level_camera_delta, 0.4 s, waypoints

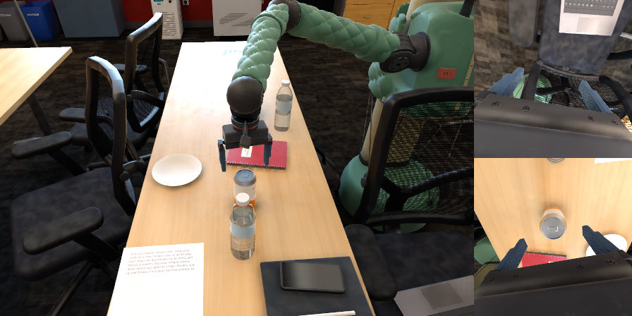R 16 572 682, 0 100 0, -98 0 -21, 110. L 781 590 678, 0 100 0, -100 0 -3, 110. Camera 737, -1 63 78, 100 1 0

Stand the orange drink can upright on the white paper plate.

R501581499500500500500 L501500500500500500500
